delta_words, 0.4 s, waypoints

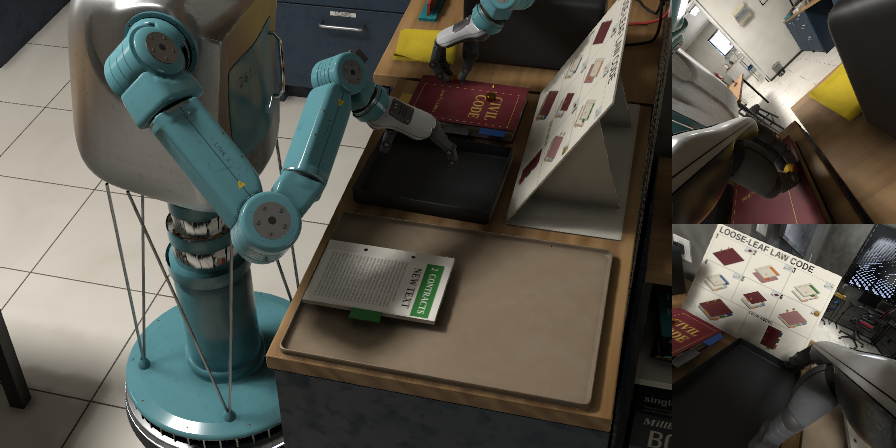R 83 1040 1469, 11 94 31, 94 0 -33, 96, tips 15 -12 123, 21 106 124, 4 106 125. L 177 1096 1805, 0 100 0, 97 0 -23, 10, tips 15 -35 124, 24 -60 125, 7 -61 125. Base. Camera 1143, -3 63 78, 100 5 0

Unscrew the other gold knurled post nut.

R up 1 L down 1 away 1 ccw 52 close 10t502489497i499506498m500505498 B500500500
